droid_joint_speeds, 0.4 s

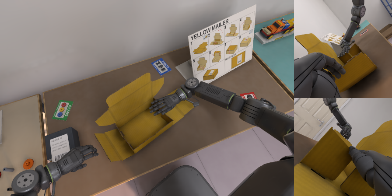R joints 26 30 -39 59 124 -70 -106, 472 -124 13, 2 63 -78, 8 77 63, 21, tips 36 90 63, 22 118 85, 3 129 85, -15 122 82, -33 106 68. L joints 40 62 -59 83 136 -65 -94, 454 253 121, -1 -41 -91, -7 91 -41, 55, tips 13 -6 104, 18 -73 105, 4 -73 105, -11 -73 102, -23 -74 92. Torso joints 772. Base. Camera 245 107 793, 39 -25 -89, -58 -81 -3

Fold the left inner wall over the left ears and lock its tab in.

[0.00, 0.00, -0.01, -0.01, 0.00, -0.01, 0.04, 0.69, 0.005, -0.001, 0.001, 0.000, 0.000, 0.000, 0.000, 0.000, 0.000, -0.001, 0.002, -0.002, 0.000, -0.003, 0.004, 0.00, -0.01, 0.00, -0.01, 0.00, 0.00, 0.00, 0.33, 0.000, 0.000, 0.000, 0.000, 0.000, 0.000, 0.000, 0.000, 0.000, 0.000, 0.000, 0.000, 0.000, 0.000, 0.000, 0.000, 0.000, 0.000, 0.000]
